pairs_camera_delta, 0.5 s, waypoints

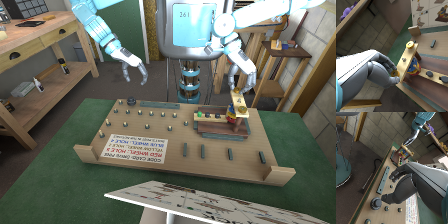R -137 -136 708, 3 75 66, 95 18 -25, 52, tips 15 13 124, 24 80 125, 7 80 125. L 258 -88 625, 3 75 67, -80 -38 46, 18, tips 16 -31 124, 24 -64 125, 6 -63 124. Base. Camera 1306, -3 -75 -66

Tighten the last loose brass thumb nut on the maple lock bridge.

R: position x=+0 y=+0 z=+0 rotation rx=+0.0 ry=+0.0 rz=+0.0 grip=+1 thumb thumb_x=+0 thumb_y=-1 thumb_z=+0 index index_x=+0 index_y=+0 index_z=+0 middle middle_x=+0 middle_y=+0 middle_z=+0 | L: position x=+1 y=+1 z=+0 rotation rx=+1.6 ry=+45.6 rz=+41.1 grip=-16 thumb thumb_x=+2 thumb_y=-26 thumb_z=-10 index index_x=-2 index_y=+14 index_z=-5 middle middle_x=+0 middle_y=+12 middle_z=-5 | base forward=+0 left=+0 turn_left=+0.0
